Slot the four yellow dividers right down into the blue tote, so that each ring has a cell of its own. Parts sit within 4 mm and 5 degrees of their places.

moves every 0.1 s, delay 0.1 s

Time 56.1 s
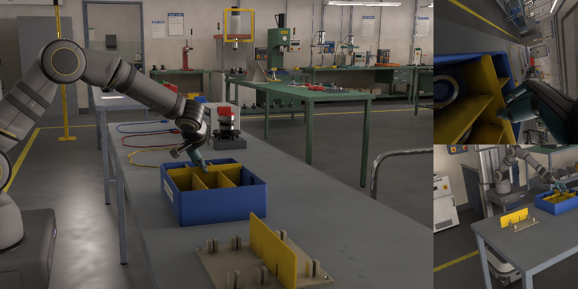C512 R490583553542588522460496592000t513533605i518546606m504545606e420507488

R501508500
hold
hold
hold
R500500499t500505499i500497499m500498499
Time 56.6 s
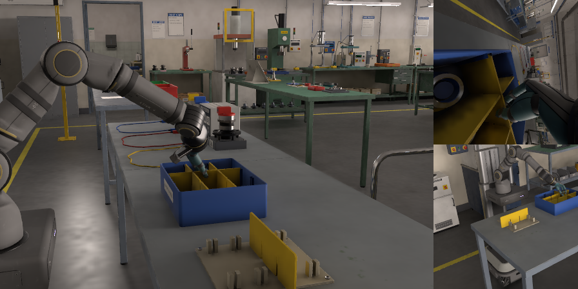C512 R490585553542588522460496592000t513533605i518546606m503545606e421509490

R500498499t501500500i500500501m500499500
R500490499t500499500i500501500m500501500
R501479498500501500500t500498500i500501500m500502500
R503465493500505500500t500498500i500505500m500503500
R505456484500509500500t500498499i500503499
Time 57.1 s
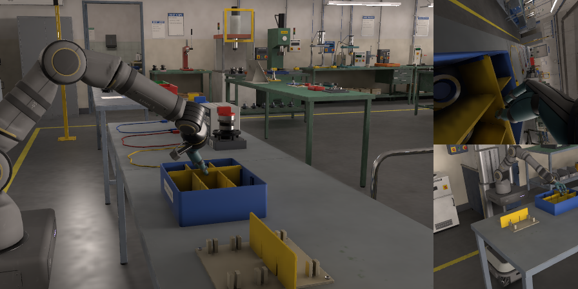C512 R491582553542588521461496592003t513531606i518548606m503547606e420508489

R510461468500515500500t500492499i500507499m500507499
R514472454499520500500t500494499i500504499
R518485445499523500500
R518493443499525499500
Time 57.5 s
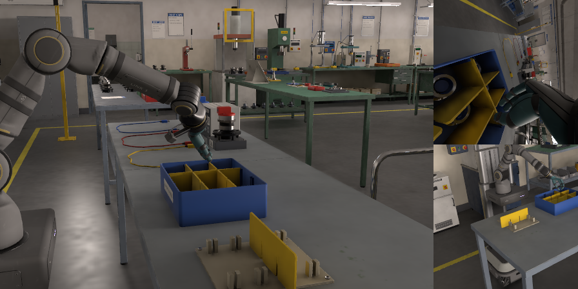C512 R494571543545588514476497597015t513525605i518554605m503553605e414502485

R518498445499525499500
R517499447499525499500
R516500450499525500500
R516500452499525500500
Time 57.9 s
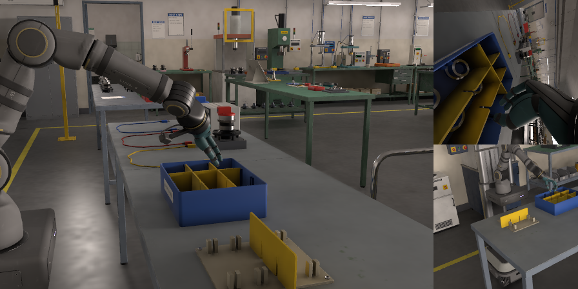C512 R499570526548588500503498600017t513525604i518554605m503554605e410499480

R516500453499525500500
R516499453499525499500
R515500454498525499500
R516499454498525499500
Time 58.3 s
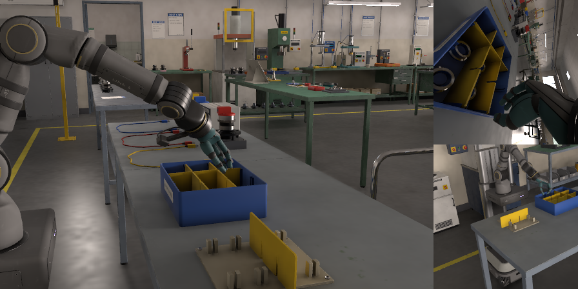C512 R505570508546587485533499594017t513525604i518554605m503554605e407497477

R515500455499525500500
R516500455499525500500e500501506
R516500454499525500500e502502509
R517500453499525499500e504503511
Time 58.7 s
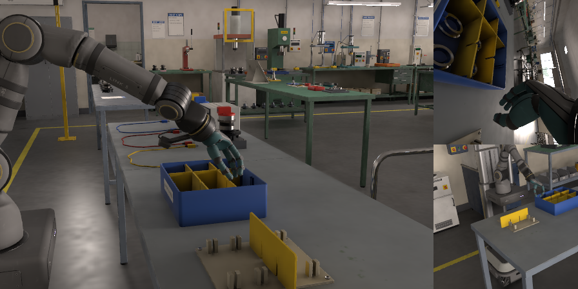C512 R509570495541587473555500584017t513525604i518554605m503554605e406497477

R517499452499525499500
R517500451499524499500
R518500449498524499500
R519500447498525499500
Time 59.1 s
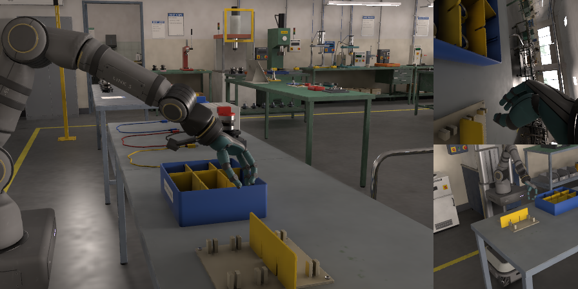C512 R514570480533587463575500566017t513525604i518554605m503554605e408498480

R520502444498525500500
R520504442499525500500
R520509441499523499500
R519514444499520499500
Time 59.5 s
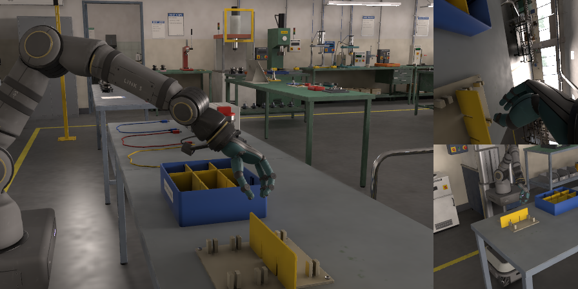C512 R520571462521586454590501543017t513525604i518554605m503554605e414502485

R514518457499514499500
R509519473
R504515488
hold
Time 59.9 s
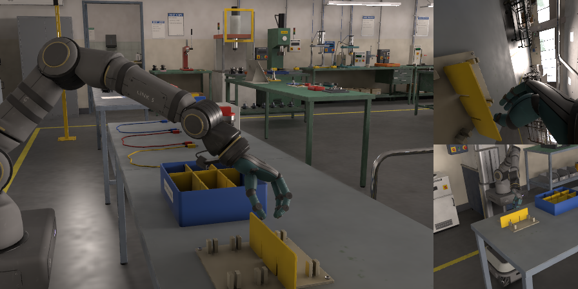C512 R524576449515586451596500529017t513525604i518554605m503554605e423508486

hold
R500501499
hold
hold
R500505500
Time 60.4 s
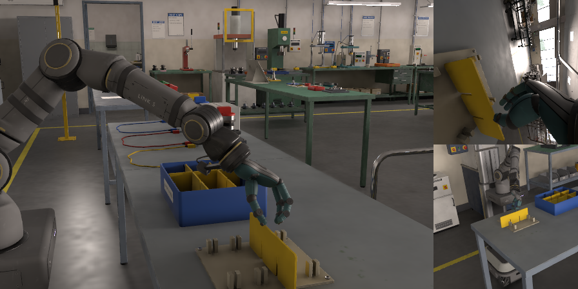C512 R525578449515586450596500529017t513525604i518554605m503554605e424509485

R500510500
R500515500
R500517500
R500516499
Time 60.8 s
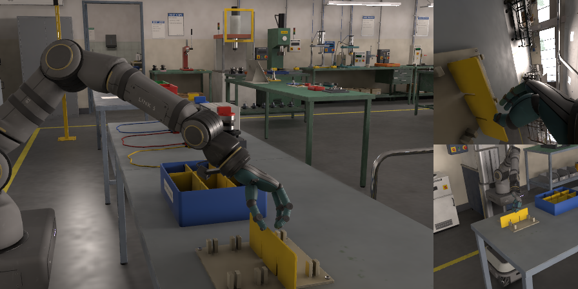C512 R525581449515586450596500529017t513525604i518554605m503554605e424509485

R500515500
R500510500
hold
R500502499
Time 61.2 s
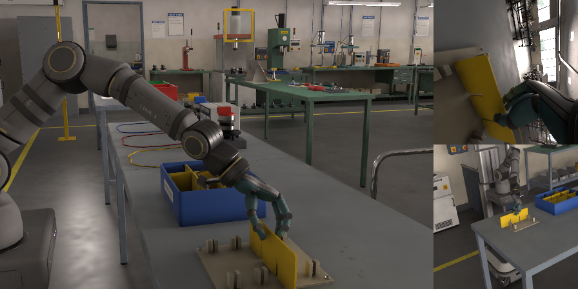C512 R524585449515586450596500529017t513525604i518554605m503554605e426510484

hold
hold
R500500500
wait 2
R500500501
hold
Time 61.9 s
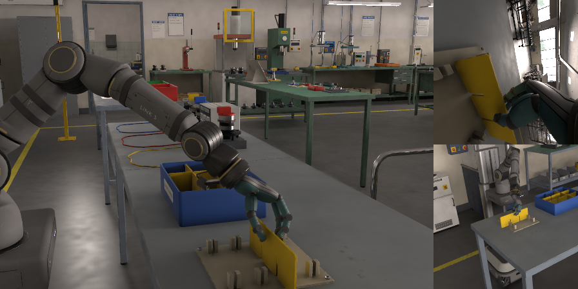C512 R524586449515586450596500529017t513525604i518554605m503554605e426510484

hold
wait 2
Rt499505500i500496500m500495500
hold
Rt500505500i500495500m500495500
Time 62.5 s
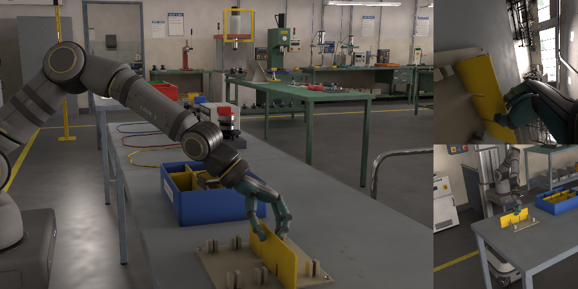C512 R524586449515586450596500529013t513527605i518552605m503552605e426510484

Rt500505500i500495500m500495500
Rt500504500i500495500m500495500
Rt500505500i500495500m500495500
Ri500495500
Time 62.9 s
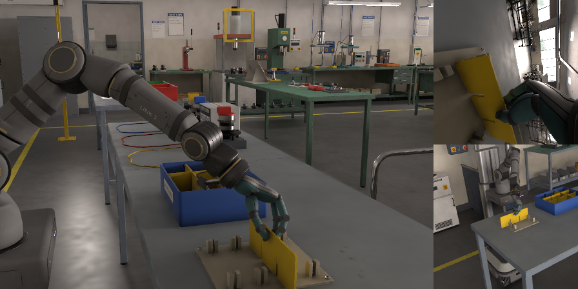C512 R524586449515586450596500529003t513531605i518547605m503547606e426510484

Rt500504499i500498499m500499499
Rt501508497i499496498m500498498
Rt501509496
R500496499t501510497i499494498m500496499e499501504
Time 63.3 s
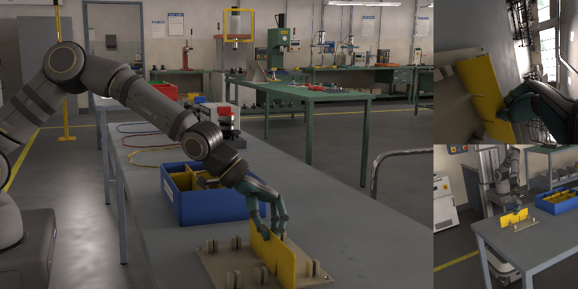C512 R524586449515586450596500529000t513533605i518546605m503546605e426510484

R500487499t501509497
R500475500
R500464500m501496498
R499453503
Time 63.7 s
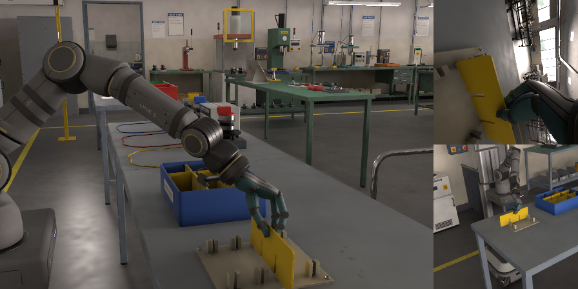C512 R524583449515586451596500529000t513533605i517545606m503545606e425510485

R497444510
R493445521500495500500
R489454533501488501500
R486468540501481501500
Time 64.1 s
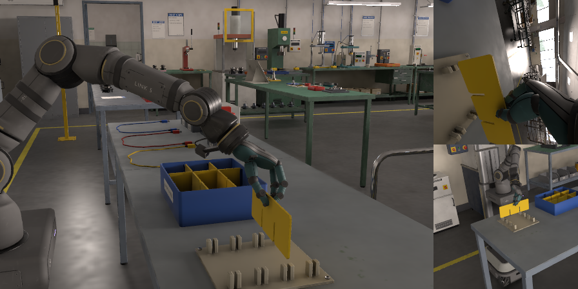C512 R524567452515586451595500530000t513533605i517545606m504545606e420507488

R485480542501477501500
R485488542501475501500
R486493541501475501500e481486484
R486496539501475501500
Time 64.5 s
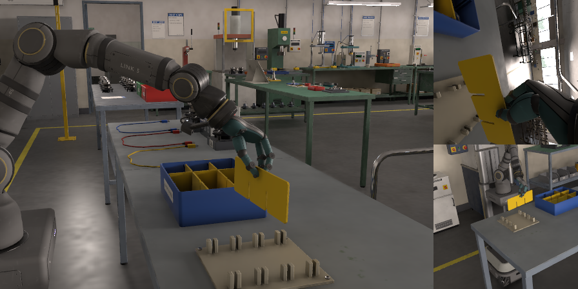C512 R519558466526586457585501553000t513533605i517545606m504545606e410499482

R487498538501475501500
R488499536502475502500
R488499534502475502500
R489499533502474501500
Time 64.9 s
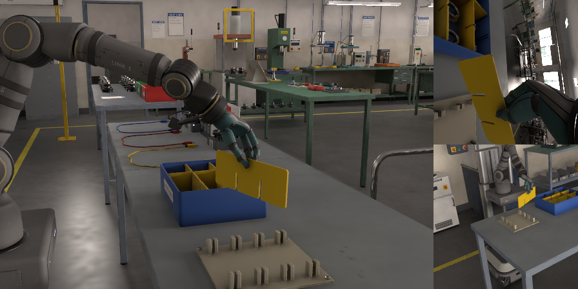C512 R515558477535587465570501572000t513533605i517545606m504545606e407497479

R489499533502474501500
R489500533501474501500
R489500533501475501500
R489500532501475501500
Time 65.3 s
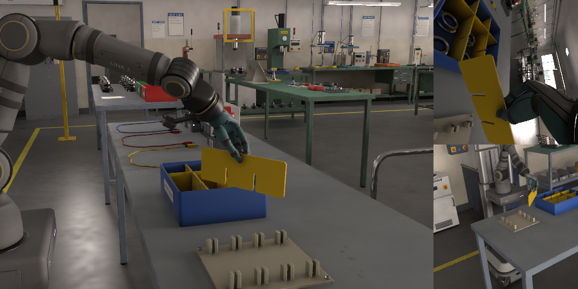C512 R512558488542588477547501588000t513533605i517545606m504545606e406496476

R489499533502475501500
R489499533502475501500
R489500534501475502500
R489500534501475502500
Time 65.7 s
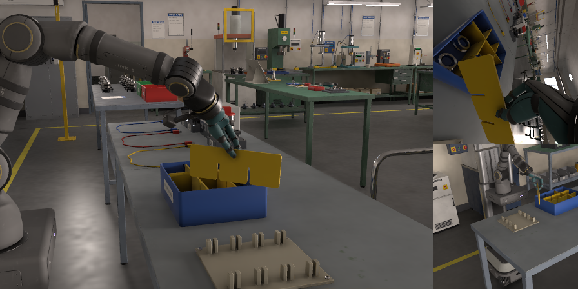C512 R508558499546588490521500598000t513533605i517545606m504545606e408497476

R489500536501475502500
R488500537502475501500
R488500539502475501500t500509497
R487501543502475501500e513510513
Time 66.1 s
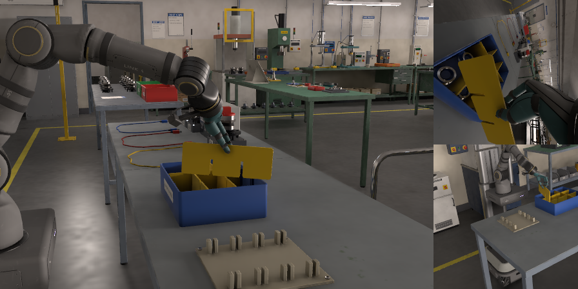C512 R504558511545589503494499600000t513533605i517545606m504545606e412499478

R486502546501476501500
R486504544501480501500
R488506536501487501500
R492506525
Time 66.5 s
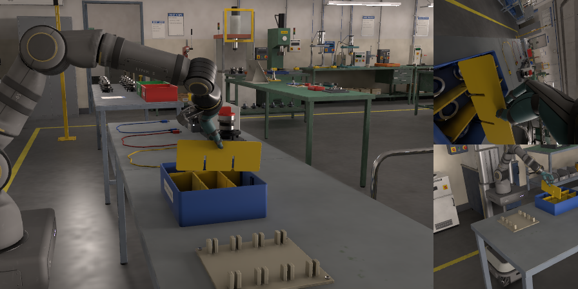C512 R500559525541590516468498595000t513533605i517545606m504545606e416502482

R496504513500497500500
R498502505500499500500
R500501501
hold
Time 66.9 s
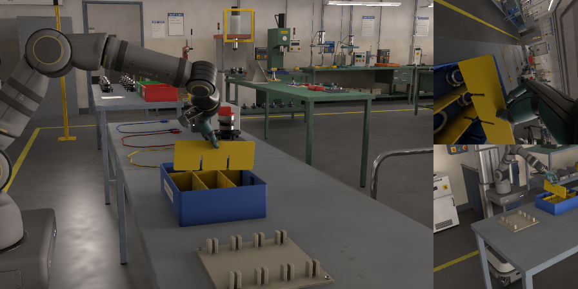C512 R498560532540590519462497593000t513533605i517545606m504545606e416503484

hold
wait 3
R501499498
hold
hold
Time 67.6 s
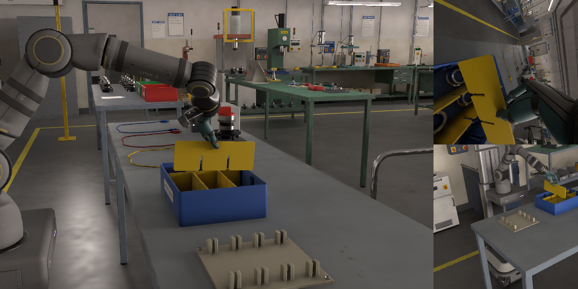C512 R498560532540590519462497593000t513533605i517545606m504545606e417503484

R500499499
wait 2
R499503500501501501500
R498507500
R498511500
